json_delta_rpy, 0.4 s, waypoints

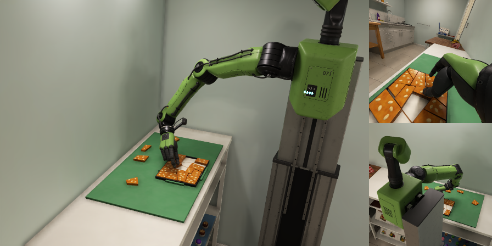R 130 -499 912, 13 46 -88, 95 20 24, 24, tips 16 19 125, 15 73 126, 7 43 70, -10 40 62. Base. Camera 1342 97 1618, -85 -40 -36, -45 89 7

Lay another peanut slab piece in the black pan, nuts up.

{"arm": {"position": {"x": 13.1, "y": 1.6, "z": 12.1}, "rotation": {"roll": 2.6, "pitch": 0.3, "yaw": 0.5}, "grip": 0.23, "thumb": {"thumb_x": -0.5, "thumb_y": 1.3, "thumb_z": 0.0}, "index": {"index_x": 0.0, "index_y": -0.1, "index_z": -0.7}, "middle": {"middle_x": 0.0, "middle_y": 0.0, "middle_z": 4.0}, "ring": {"ring_x": 0.0, "ring_y": -0.1, "ring_z": 2.0}}}
